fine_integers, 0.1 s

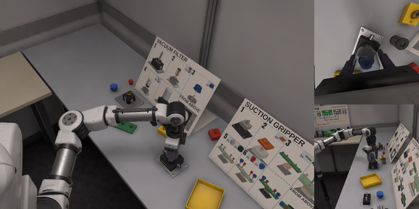R 697 250 82, 0 0 -100, 52 86 0, 64. Camera 447 -354 1010, 20 67 -71, 96 -28 1
69746,24955,8193,8406,30238,-52,6448

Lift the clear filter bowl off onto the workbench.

69724,24971,8182,15356,27381,73,6447
